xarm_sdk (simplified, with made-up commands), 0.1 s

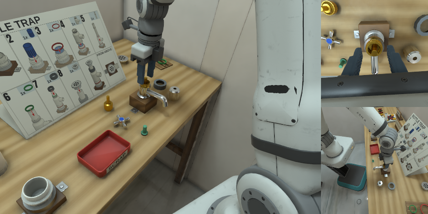R 557 -54 940, 0 0 -100, 43 -90 0, 44. Camera 51 268 1332, 59 -47 -65, -53 -84 12
arm.set_servo_cartesian([557.3, -53.6, 939.9, -180.0, -0.3, 25.6])
arm.set_gripper_position(342)

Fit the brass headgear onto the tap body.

arm.set_servo_cartesian([558.9, -43.4, 959.7, -180.0, -0.3, 26.1])
